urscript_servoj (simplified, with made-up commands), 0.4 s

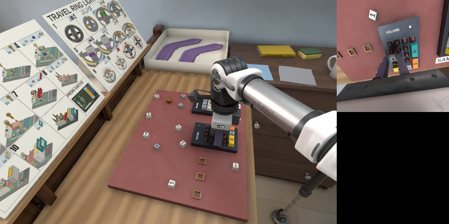R joints -77 108 81 129 70 86 -53, 595 62 927, -1 1 -100, 2 -100 -1, 24. Torso joints 569. Camera 606 467 1387, 25 -70 -67, -96 -28 -6
servoj([-1.3470, 1.8896, 1.4155, 2.2443, 1.2236, 1.4989, -0.9271])
rq_move(199)
set_torso([0.569])

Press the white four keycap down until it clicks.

servoj([-1.3693, 1.8931, 1.3951, 2.2339, 1.2091, 1.5150, -0.9009])
